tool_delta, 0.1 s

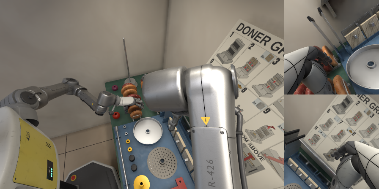R 126 388 233, 0 100 0, 88 0 47, 104, tips 9 -10 133, 25 112 135, 7 113 135, -11 113 131. L -85 769 530, 25 97 7, -93 26 -27, 103, tips 9 9 133, 25 -111 135, 6 -111 135, -11 -112 132. Base. Camera 899, -3 75 66, 100 4 0

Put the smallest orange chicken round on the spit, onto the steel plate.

R500500500500500500500t500500500m500500500r500500500 L499506534500500500499t500500500i500500500m500500500r500500500 B500500500
